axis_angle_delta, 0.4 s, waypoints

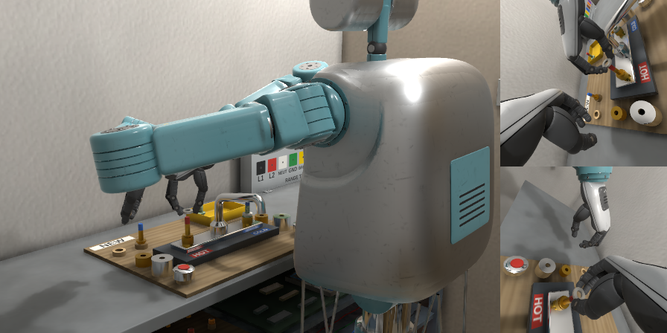R 443 140 130, 0 0 -100, 70 72 0, 18, tips 15 31 124, 23 65 126, 6 63 125. L 477 288 143, 21 20 -96, -69 72 0, 22, tips 15 -28 124, 24 -65 125, 6 -65 125. Base. Camera -545 1053 546, 64 -73 -23, -75 -66 0

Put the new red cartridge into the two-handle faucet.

right position: 0.4 -0.1 -0.9; gripper: 0.3; thumb: 0.1 0.9 -0.2; index: 0.0 -0.5 -0.1; middle: 0.0 -0.4 -0.1
left gripper: 2.2; thumb: 0.0 0.0 0.0; index: 0.0 0.1 0.0; middle: 0.0 0.0 0.0
base: 0.0 0.0 0.0
